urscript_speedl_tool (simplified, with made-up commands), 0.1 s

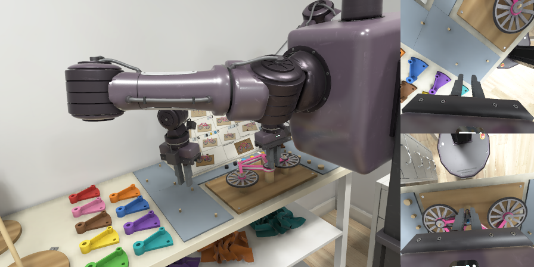R 182 484 863, 0 100 0, -89 0 -46, 14. L -104 446 752, 0 100 0, 85 0 -52, 19. Base. Camera 1376, -5 37 93, 99 13 0

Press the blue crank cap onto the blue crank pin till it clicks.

right: speedl(in_tool([-0.002, 0.002, -0.085, 0.00, 0.01, 0.04]), a=5)
right: rq_move(212)
left: speedl(in_tool([0.000, 0.000, 0.000, 0.00, 0.00, 0.00]), a=5)
left: rq_move(211)
set_base([0.000, 0.000, 0.00])
